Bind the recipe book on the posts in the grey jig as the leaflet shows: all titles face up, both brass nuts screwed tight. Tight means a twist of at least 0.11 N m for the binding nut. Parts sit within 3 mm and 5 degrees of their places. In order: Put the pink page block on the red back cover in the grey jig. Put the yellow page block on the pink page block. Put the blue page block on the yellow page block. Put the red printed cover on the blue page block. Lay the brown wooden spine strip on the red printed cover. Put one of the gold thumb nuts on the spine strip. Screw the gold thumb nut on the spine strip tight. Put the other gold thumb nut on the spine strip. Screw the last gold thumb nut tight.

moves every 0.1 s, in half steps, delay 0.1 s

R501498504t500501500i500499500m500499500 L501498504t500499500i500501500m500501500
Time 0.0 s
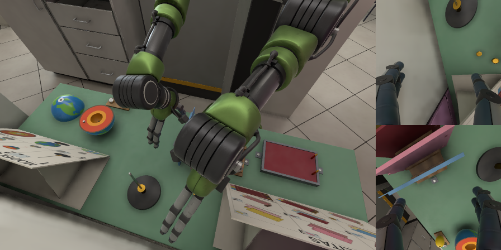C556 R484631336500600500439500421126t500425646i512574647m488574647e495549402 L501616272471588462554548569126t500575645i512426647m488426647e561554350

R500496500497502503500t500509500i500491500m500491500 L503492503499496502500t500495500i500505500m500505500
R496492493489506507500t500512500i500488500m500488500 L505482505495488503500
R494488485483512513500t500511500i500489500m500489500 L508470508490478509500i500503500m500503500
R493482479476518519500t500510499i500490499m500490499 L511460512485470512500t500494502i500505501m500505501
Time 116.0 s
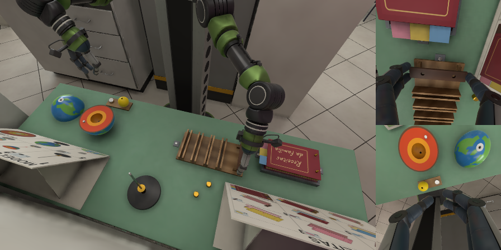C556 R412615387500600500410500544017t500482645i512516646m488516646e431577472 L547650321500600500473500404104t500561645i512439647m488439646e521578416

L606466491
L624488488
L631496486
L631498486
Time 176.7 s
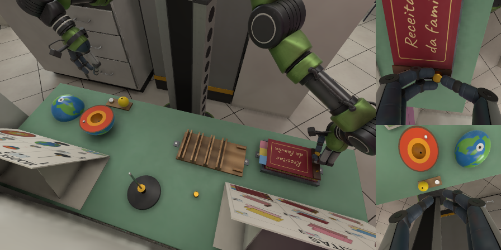C556 R412615387500600500410500544017t500482645i512516646m488516646e431577471 L609652321498600493531507595006t500512628i512485630m488492628e554565371

Lt500501500i500499500m500499500
L498498502t500503500i500497500m500498500
Lt500504500i500496500m500496500
Lt500505500i500495500m500492500
Lt500506501i500497500m500490501
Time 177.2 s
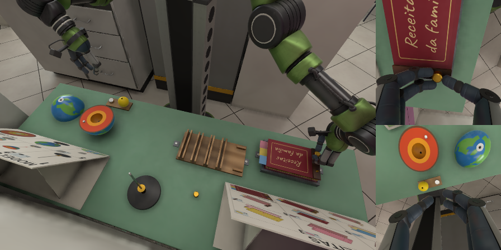C556 R412615387500600500410500544017t500482645i512516646m488516646e431577472 L609652321498600494531507595012t500515628i512482631m488490629e554565371

Lt500506501i500499500
Lt500506502
Lm500499501
L498496504t500504502m500500501
L496494504500498500500
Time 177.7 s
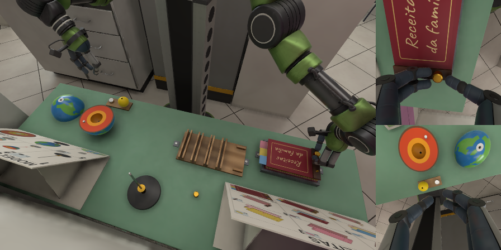C556 R412615387500600500410500544017t500482645i512516646m488516646e431577472 L608652321498600494531507595022t500521629i512480631m488481630e554565371

L496494504500486500500
L498496504500472500500
L500496502500462500500t500500501
L498498502500458500500t500497500
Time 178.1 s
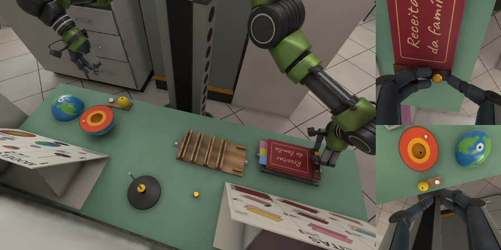C556 R412615387500600500410500544017t500482645i512516646m488516646e431577472 L608651321498600494524506597025t500523630i512480631m488481631e554565371

L498498502500458500500t500497499
L498498502500458500500t500497499
L498498502500458500500
L498496504500460500500
